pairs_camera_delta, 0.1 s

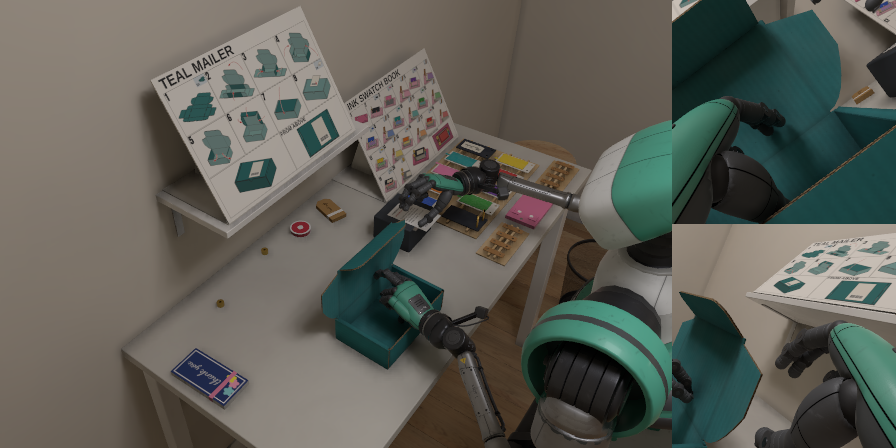R 183 -24 1491, -67 74 1, -61 -55 -57, 56, tips 15 11 124, 24 83 125, 6 82 125, -10 40 66, -21 39 59. L 126 167 1439, -44 15 89, 42 90 5, 96, tips 15 7 123, 24 -106 124, 6 -107 125, -10 -40 66, -21 -39 59. Base. Camera 1112, -1 -76 -64

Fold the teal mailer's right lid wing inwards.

R: position x=-6 y=-1 z=+12 rotation rx=-5.5 ry=+6.0 rz=-4.3 grip=+1 thumb thumb_x=+0 thumb_y=+0 thumb_z=+0 index index_x=+0 index_y=+1 index_z=+0 middle middle_x=+0 middle_y=+0 middle_z=+0 little little_x=+0 little_y=+0 little_z=+0 | L: position x=-2 y=+6 z=+7 rotation rx=+0.4 ry=-0.6 rz=+0.4 thumb thumb_x=+2 thumb_y=+10 thumb_z=-4 index index_x=+0 index_y=+1 index_z=+0 middle middle_x=+0 middle_y=+0 middle_z=+0 ring ring_x=+0 ring_y=+0 ring_z=+0 little little_x=+0 little_y=+0 little_z=+0 | base forward=+0 left=+0 turn_left=+0.0
